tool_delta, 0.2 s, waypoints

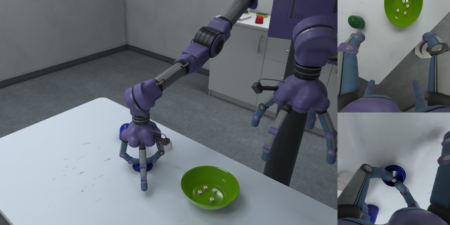R -86 728 903, 0 100 0, -99 0 -12, 14, tips 0 -17 162, 146 0 158, 0 17 162, -146 0 158. L 331 468 692, 0 100 0, -66 0 75, 195, tips 0 110 179, 110 0 179, 0 -110 179, -110 0 179. Camera 742, 1 49 87, 100 -1 0

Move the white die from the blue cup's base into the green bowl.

R499499502500500500493t500504501i500500500m500497501r500500500 L500500500
